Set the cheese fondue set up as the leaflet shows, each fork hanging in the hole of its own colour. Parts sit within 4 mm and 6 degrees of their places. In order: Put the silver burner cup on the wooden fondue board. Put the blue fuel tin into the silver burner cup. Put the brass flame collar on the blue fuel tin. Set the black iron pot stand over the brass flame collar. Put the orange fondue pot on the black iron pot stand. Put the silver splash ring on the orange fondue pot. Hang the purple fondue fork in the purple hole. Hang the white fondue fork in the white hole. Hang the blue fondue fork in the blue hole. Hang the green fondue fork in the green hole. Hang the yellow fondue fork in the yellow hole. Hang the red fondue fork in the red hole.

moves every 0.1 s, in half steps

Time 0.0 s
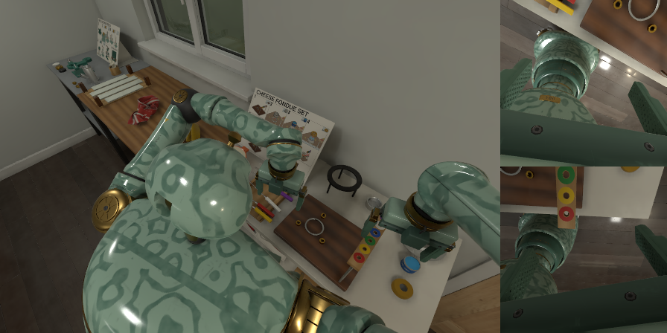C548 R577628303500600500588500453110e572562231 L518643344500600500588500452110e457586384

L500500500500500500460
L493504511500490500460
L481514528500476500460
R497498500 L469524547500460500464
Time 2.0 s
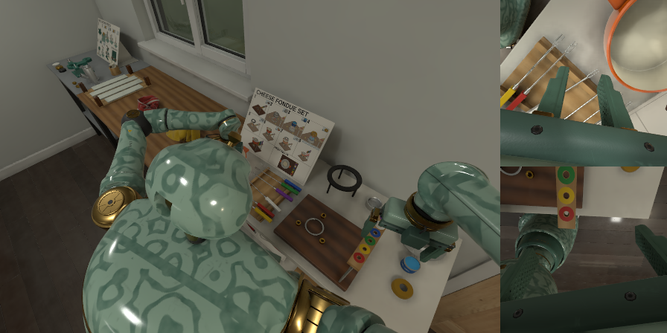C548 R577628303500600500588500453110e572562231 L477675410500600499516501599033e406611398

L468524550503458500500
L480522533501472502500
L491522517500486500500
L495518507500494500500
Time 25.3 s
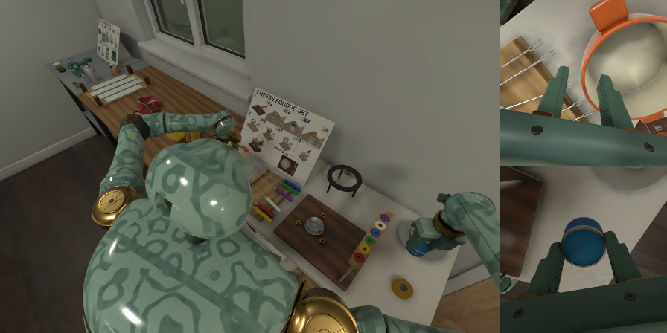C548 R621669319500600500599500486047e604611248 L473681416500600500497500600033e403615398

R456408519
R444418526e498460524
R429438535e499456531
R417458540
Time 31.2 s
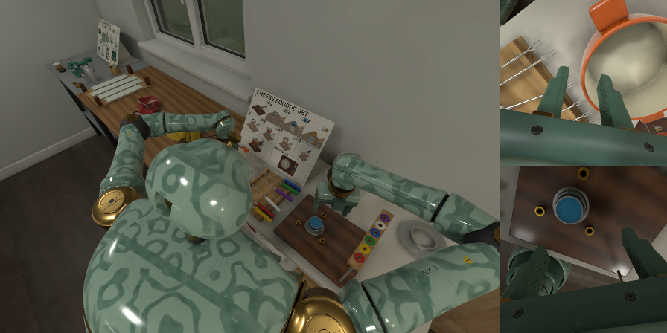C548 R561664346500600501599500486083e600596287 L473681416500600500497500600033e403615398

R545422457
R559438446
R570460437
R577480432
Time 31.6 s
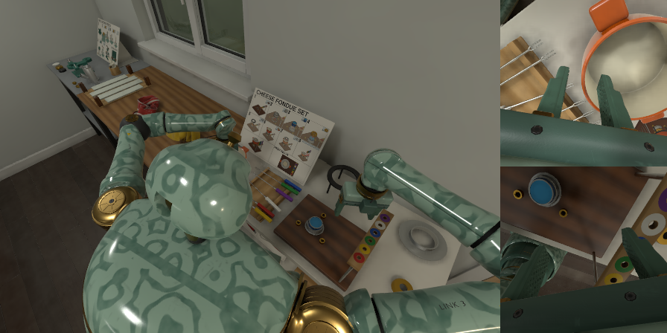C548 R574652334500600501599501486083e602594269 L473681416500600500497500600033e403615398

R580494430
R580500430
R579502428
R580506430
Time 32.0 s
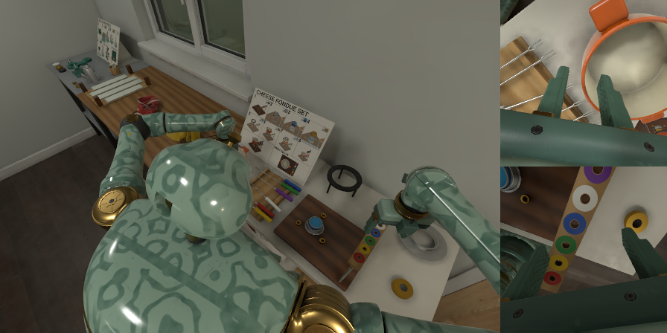C548 R591652320499600501599501486083e603604250 L473681416500600500497500600033e403615398

R579518433
R575534436
R564556445
R553576454499500498500
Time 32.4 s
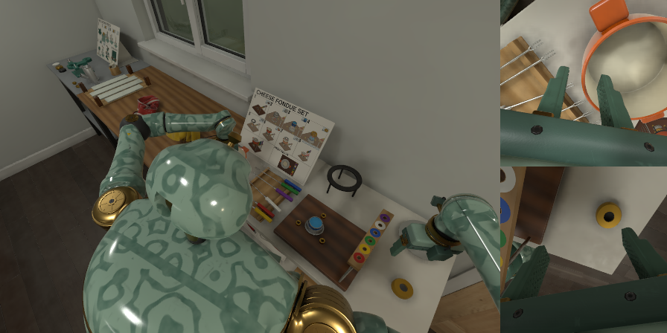C548 R606661307499600500599501486083e601615236 L473681416500600500497500600033e403615398

R540592466
R530598474
R526600477
R524598479
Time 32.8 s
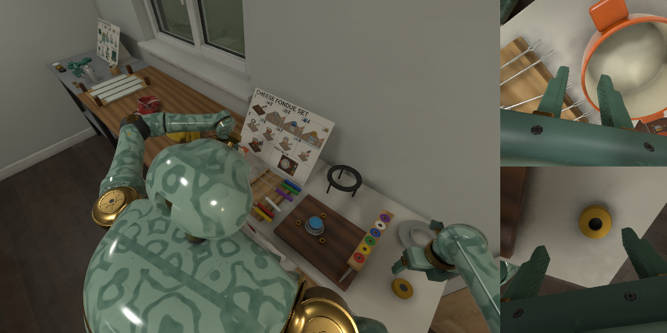C548 R613682302499600500599501486083e599620231 L473681416500600500497500600033e403615398

R519584482
R515564486
R509544493
R505530496
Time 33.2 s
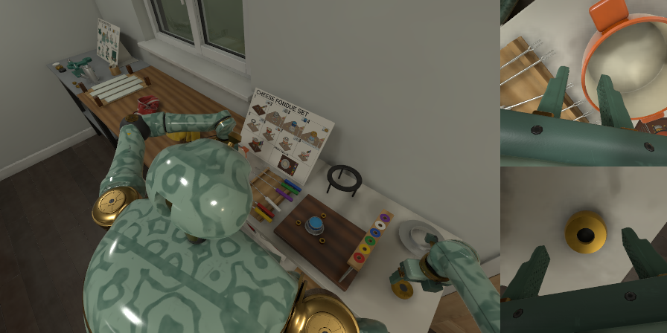C548 R616695299500600500599500486083e599621231 L473681416500600500497500600033e403615398

R500516497
hold
hold
hold
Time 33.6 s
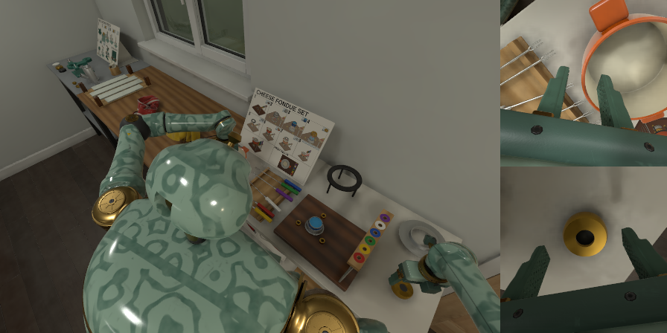C548 R615696299500600500599500486083e599621231 L473681416500600500497500600033e403615398

R502518496
R501534492
R499538493
R500532497502500499500
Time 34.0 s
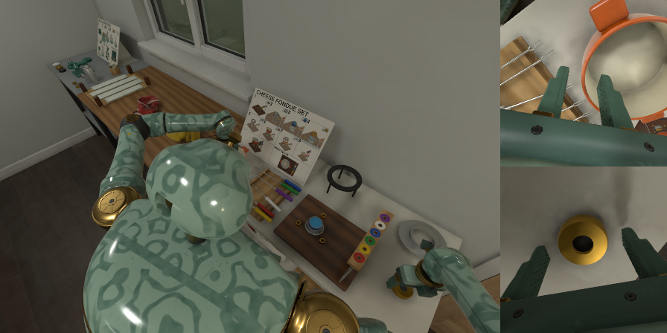C548 R616703298500600500599500486083e599621232 L473681416500600500497500600033e403615398

R500522500
R500512500
R499506498
hold
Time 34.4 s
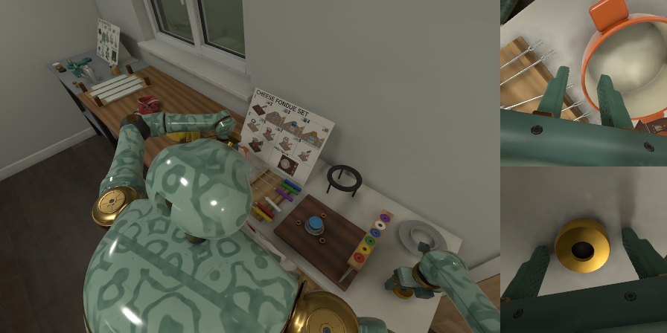C548 R616706298500600500599500486083e600621234 L473681416500600500497500600033e403615398

R500498500
R500498500500500500460
R500498500500500500460
R500500500500500500460
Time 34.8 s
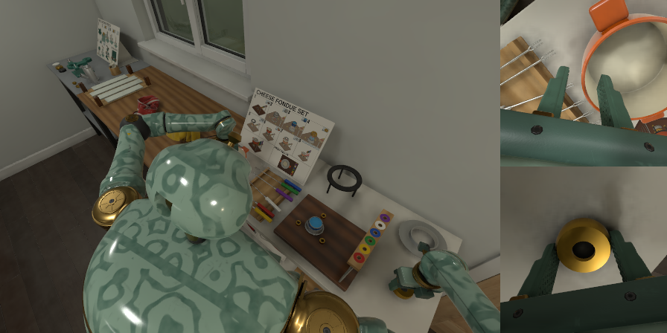C548 R616706298500600500599500486058e600621234 L473681416500600500497500600033e403615398

R500498500500500500490
R500498500500500500490
R500498500500500500490
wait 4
R496472501
R491442505
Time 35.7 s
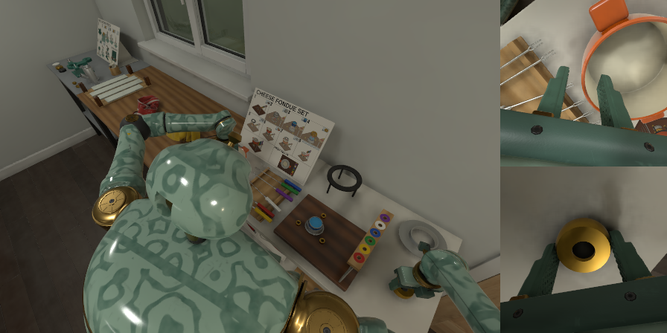C548 R616704298500600500599500486058e599621233 L473681416500600500497500600033e403615398

R483418511
R478404517
R476396518
R476394518
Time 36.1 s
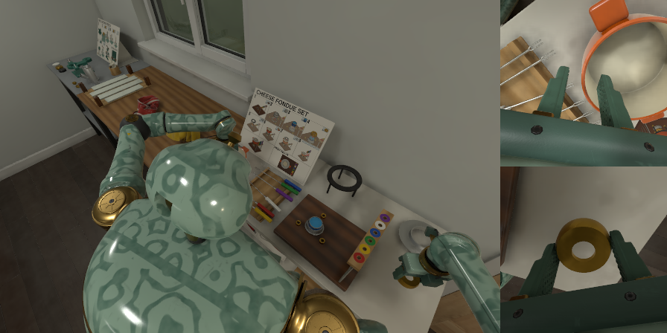C548 R612684302500600501599500486058e598620230 L473681416500600500497500600033e403615398

R475394520
R472396522
R462404530
R451414541
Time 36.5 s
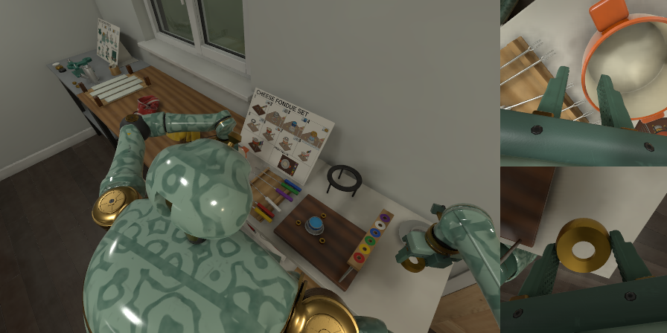C548 R605662307500600501599500486058e600616234 L473681416500600500497500600033e404615398

R438432554
R427454562
R421478567498500501500
R419494571
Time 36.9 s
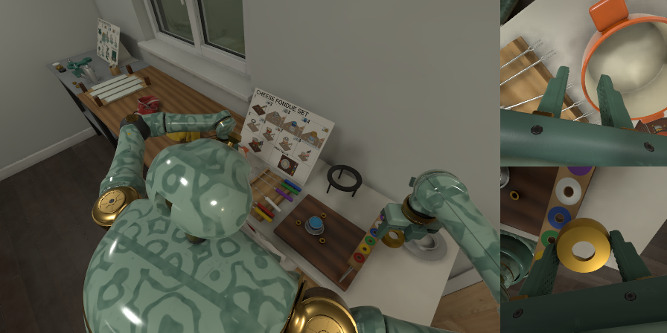C548 R591652320501600500599499486058e604608249 L473681416500600500497500600033e404615398

R419508571
R420522570
R424540565e498484588
R430556560
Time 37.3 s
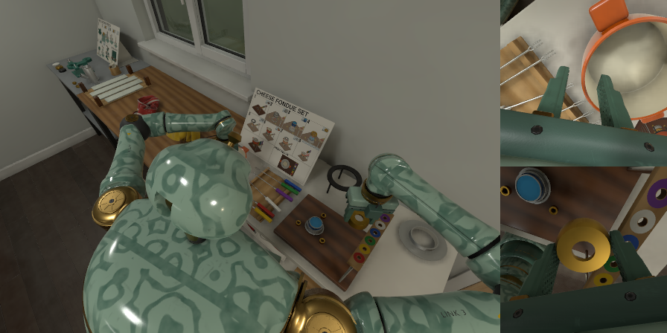C548 R574657335501600499599499486058e605603269 L473681416500600500497500600033e404615398

R439572552
R446582548
R450588544
R454586541
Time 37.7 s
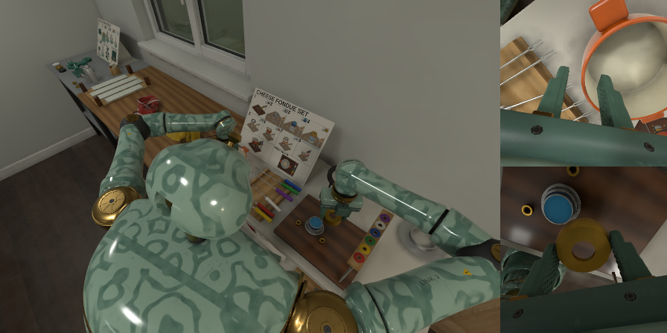C548 R562674346500600499599500486058e602608286 L473681416500600500497500600033e403615398

R463574534
R471556525
R481540515
R491530507
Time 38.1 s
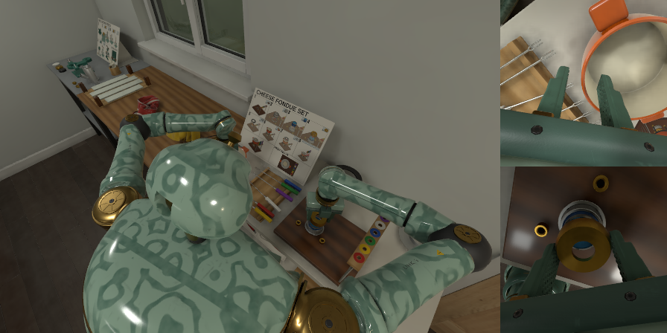C548 R555686351500600500599500486058e599615296 L473681416500600500497500600033e403615398

R497516502
hold
hold
R500500497
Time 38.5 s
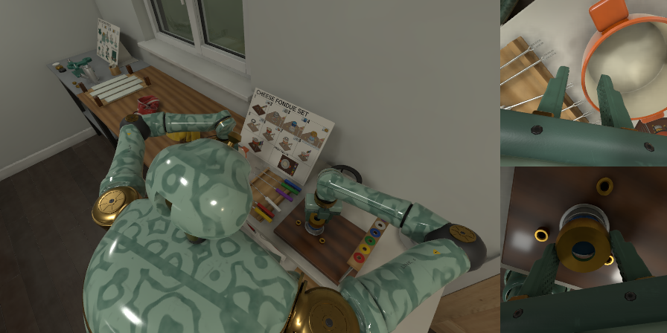C548 R555689352500600500599500486058e599616296 L473681416500600500497500600033e403615398

R500504497
R499506498502500499500
R500508500
R499508498
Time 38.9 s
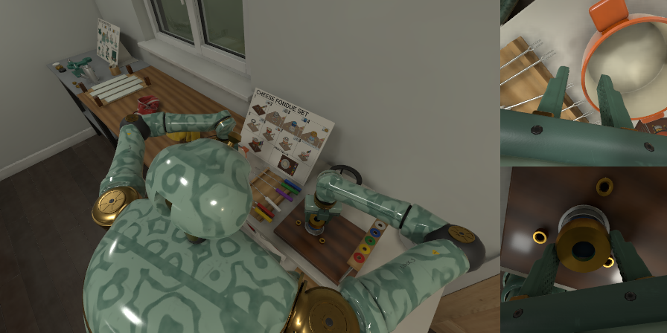C548 R555690351501600501599500486058e599617296 L473681416500600500497500600033e403615398

R499510498501500502500
R500508500
R502508499
R499508498
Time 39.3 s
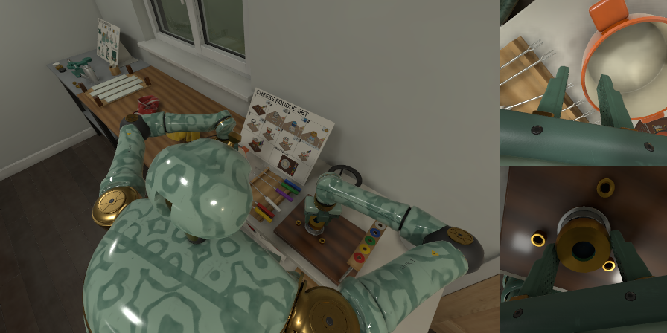C548 R555693351500600501599500486058e600618296 L473681416500600500497500600033e403615398

R499508498
R500508500
R500510500
R500508500
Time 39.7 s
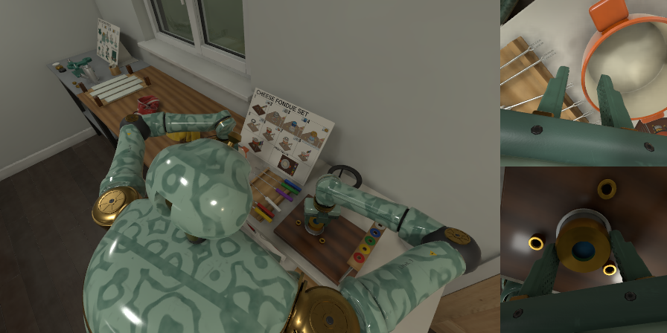C548 R555695352500600501599500486058e599620296 L473681416500600500497500600033e403615398

R499504498
hold
hold
R499502498500500500513
hold
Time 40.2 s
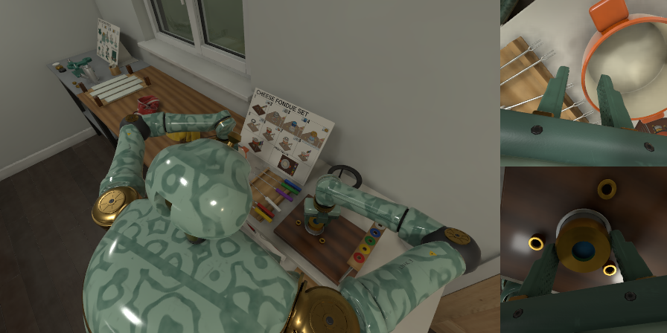C548 R555695351500600501599500486071e599620296 L473681416500600500497500600033e403615398

R499500498
R499494498
R499488498
R500480500
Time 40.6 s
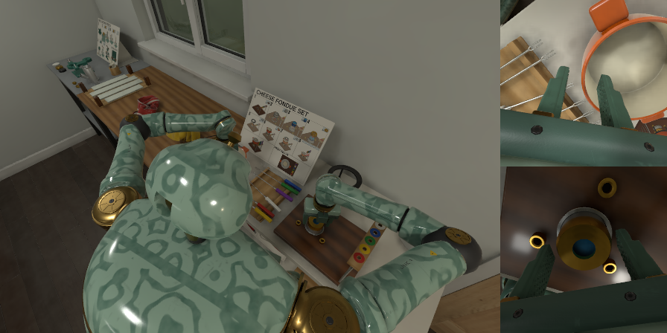C548 R555693351500600501599500486071e599619296 L473681416500600500497500600033e403615398

R502462499
R503452500500500500481
R515462519503504498500
R531478539506510498500
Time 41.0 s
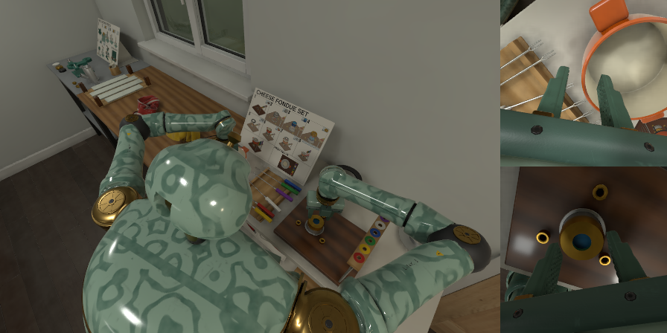C548 R557685354501600503599500484052e600615296 L473681416500600500497500600033e403615398

R547486560508514497500
R558484571512516496500
R563482578513516495500
R563482578513518495500
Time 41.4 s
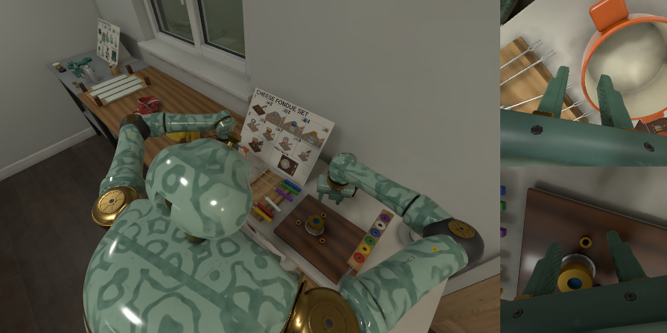C548 R569682370504599510596499472052e598614299 L473681416500600500497500600033e403615398

R562482579513518495500
R563482580513518495500
R564480579513518495500
R562482576515516496500
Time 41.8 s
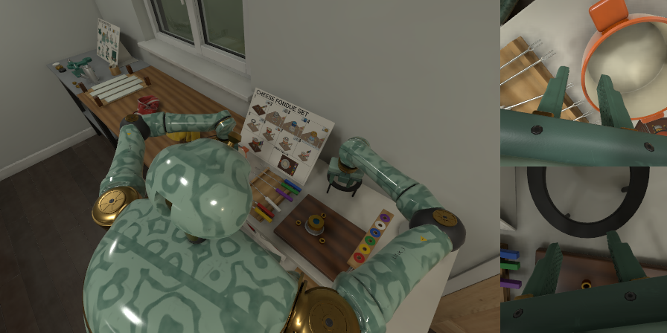C548 R583678387509598518591499460052e595615305 L473681416500600500497500600033e403615398

R552484563512514496500
R540490548509512495500
R523502530
R511512514504502499500
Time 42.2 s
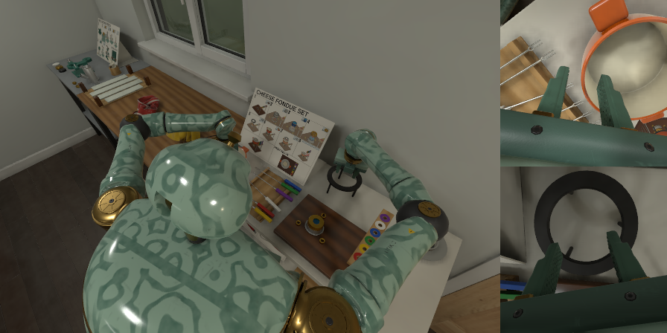C548 R590678396512597522589500454052e591616311 L473681416500600500497500600033e403615398

R505510506
hold
hold
hold
R503520500
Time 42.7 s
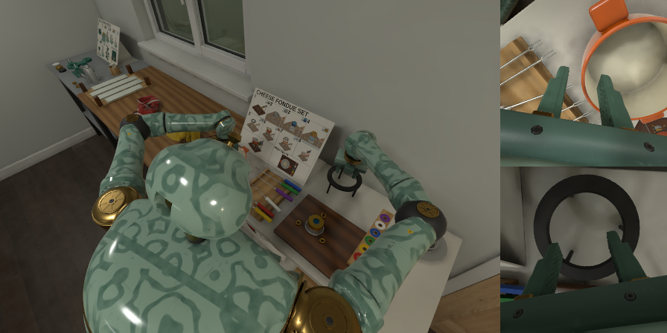C548 R590679396512597523589500454052e591617311 L473681416500600500497500600033e403615398

R507542502
R507546505
R505536506502502499500
R504522505
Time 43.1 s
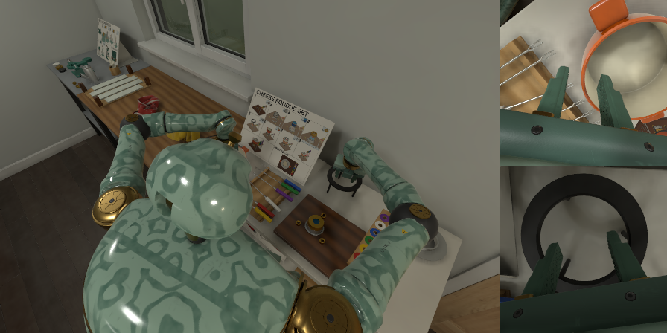C548 R591688397512597523588500453052e589622313 L473681416500600500497500600033e403615398

R500514503
hold
R500500500500500500530
hold
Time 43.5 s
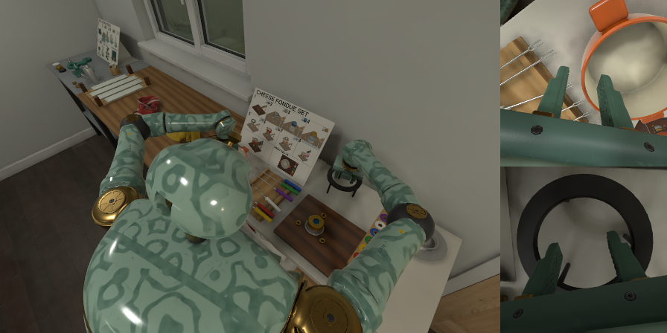C548 R592690398512597523588500453052e589623313 L473681416500600500497500600033e403615398

hold
hold
hold
hold
R495476494500502500500
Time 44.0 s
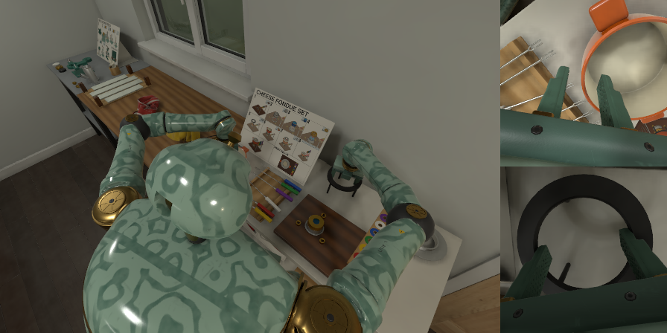C548 R591690398512597523588500452078e589623313 L473681416500600500497500600033e403615398

R488450484500506500500e511464489
R474426467500512500500
R461422450500520500500
R447436435500524500500
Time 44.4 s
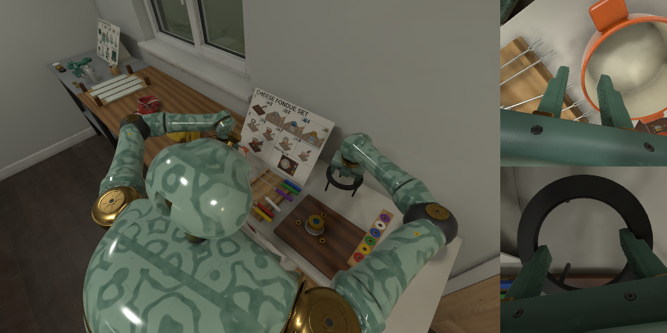C548 R585676390515597521582500443078e593615308 L473681416500600500497500600033e403615398

R439456426498526501500
R436476418498526501500
R435486417500526500500
R433494415500526500500
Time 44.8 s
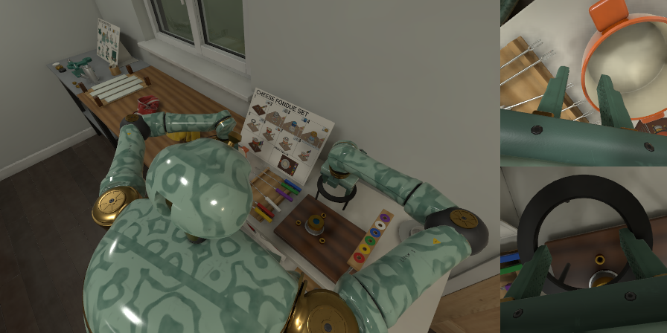C548 R572672373519596518569500428078e596607301 L473681416500600500497500600033e403615398

R432496416498526501500
R432500416498526501500
R434504419498526501500
R448514434500520500500
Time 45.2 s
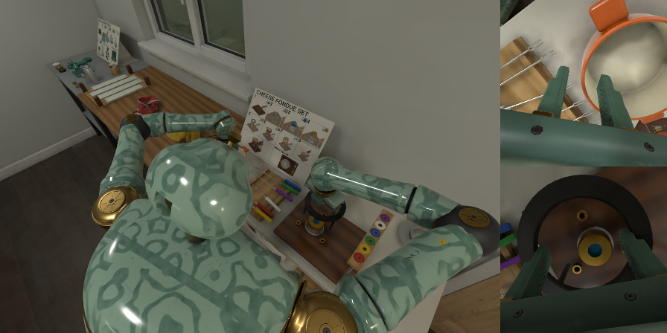C548 R559673356522596514555500416078e597601298 L473681416500600500497500600033e403615398

R464522454500514500500
R480524475498508501500
R491520489498504501500
R496510495
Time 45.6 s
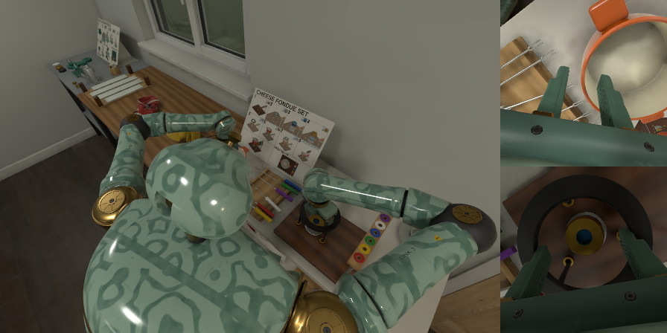C548 R555679351523597513550500413078e596602300 L473681416500600500497500600033e404615398

hold
hold
R499496498
R497500500502502499500
R498504501503502498500
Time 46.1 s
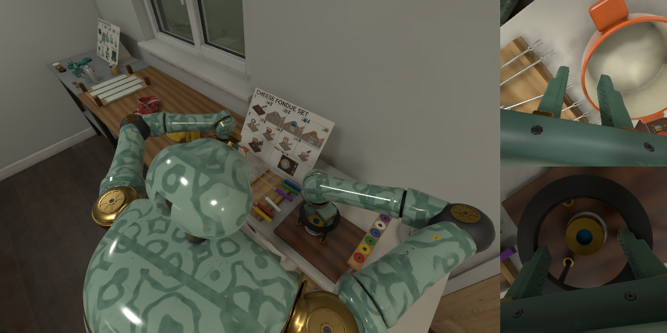C548 R555679351523596513549500413078e596603300 L473681416500600500497500600033e403615398

R497506500
R499506498
R499506498
R500506500
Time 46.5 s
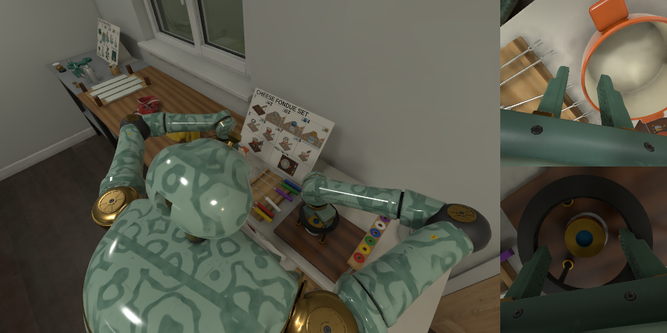C548 R555682352524596514549500413078e596604301 L473681416500600500497500600033e403615398

R497506500
R499506498
R499508498
R499506498
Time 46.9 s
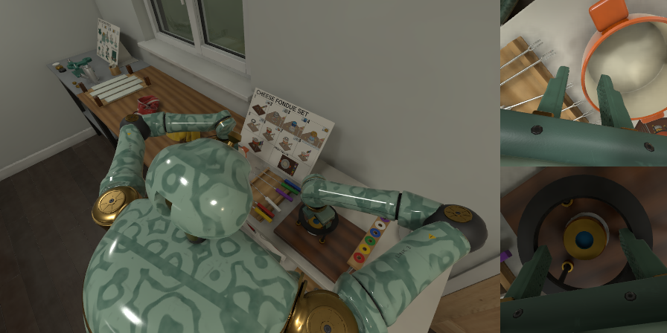C548 R555684352524596514549500413078e596606302 L473681416500600500497500600033e403615398

R499502498
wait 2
R499500498500500500490
R499498498500500500490
R499498498500500500490
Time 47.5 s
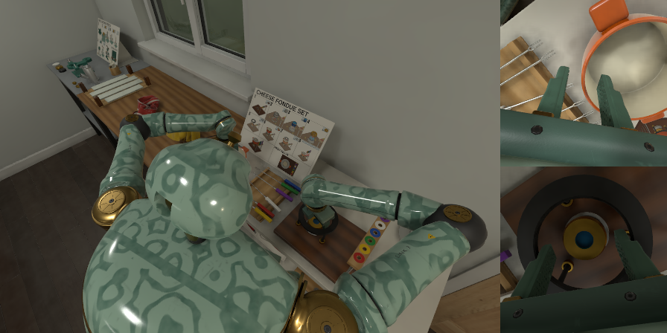C548 R555684352524596514549500413068e596606302 L473681416500600500497500600033e404615398

R499494498500500500494
R498488497
R495478497
R489460493
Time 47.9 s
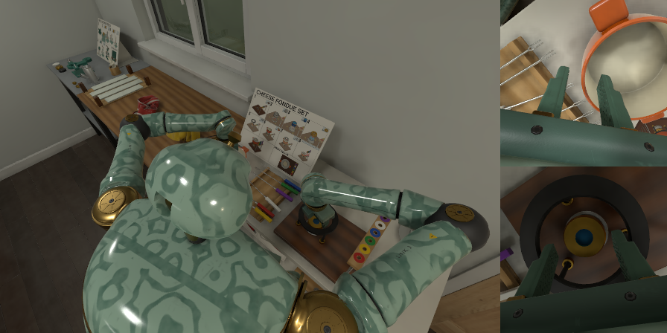C548 R554682351524596514549500413062e596604301 L473681416500600500497500600033e403615398

R488446491500500500540
R504444492500498500540
R526446495498496501534
R548438493495496504500
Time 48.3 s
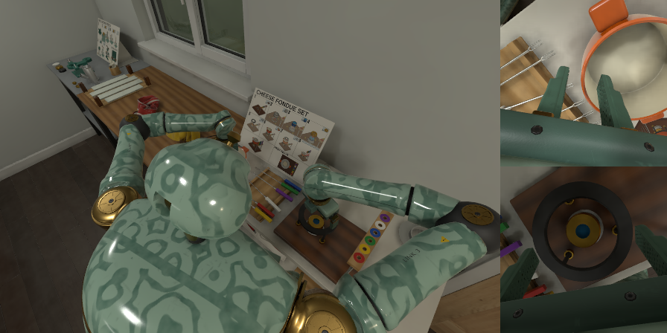C548 R556670350523596514550500414110e596597296 L473681416500600500497500600033e403615398

R562432492495494504500
R575438489495492504500
R585450489495492504500
R594466490494492505500
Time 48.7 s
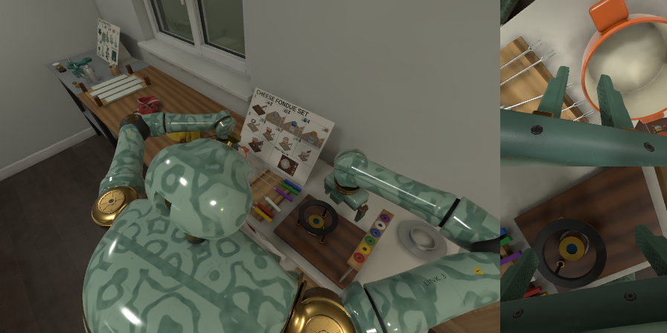C548 R571657348519597512555499417110e601595281 L473681416500600500497500600033e403615398

R598480489494492505500
R600492488495492504500
R600498488495492504500
R601500490495490504500
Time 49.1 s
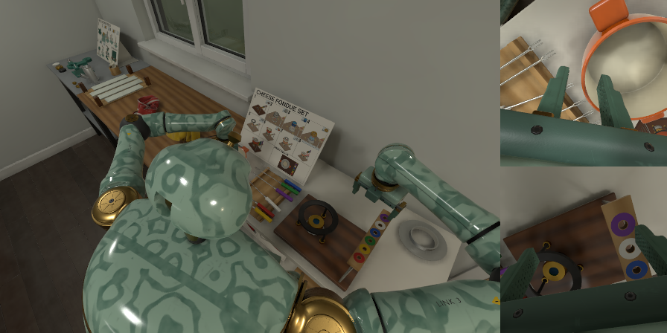C548 R593655346514599508560498420110e604600271 L473681416500600500497500600033e403615398

R601500490495490504500
R601504490495492504500
R600510488495492504500
R598524489497492502500
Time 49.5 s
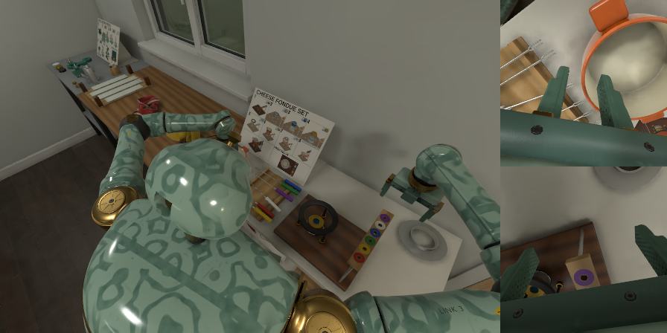C548 R615656344509599505566498425110e605604268 L473681416500600500497500600033e403615398

R592538491497492502500
R582556491497492502500
R573568493497492502500
R566576494497494502500
